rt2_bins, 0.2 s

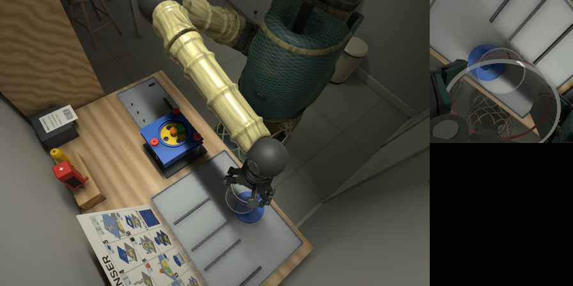R 651 187 181, 1 1 -100, 16 -99 -1, 101. Camera 916 192 879, -42 -22 -88, -60 80 9

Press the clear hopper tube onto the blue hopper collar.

0 124 88 145 128 128 131 62
